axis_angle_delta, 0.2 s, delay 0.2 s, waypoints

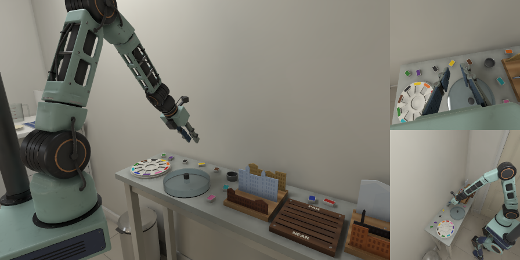R 532 288 177, 58 22 -78, 44 -90 8, 34. Base. Camera 59 -591 504, 47 84 -28, 87 -50 -4

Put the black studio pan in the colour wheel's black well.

position: 1.3 7.7 -6.0; rotation: -0.11 0.49 0.86 14.9
base: 0.1 0.0 0.0
